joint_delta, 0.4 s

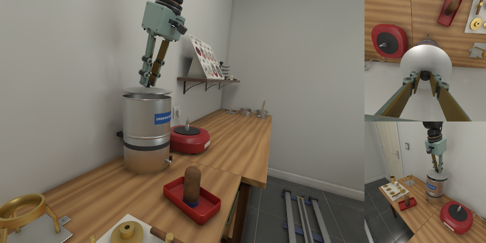R joints 5 28 108 0 24 1, 845 -67 357, 34 -3 -94, 8 100 0, 32. Torso joints 164. Camera 414 471 372, 44 -86 -25, -88 -47 6

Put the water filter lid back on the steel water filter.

R500512510499478501490
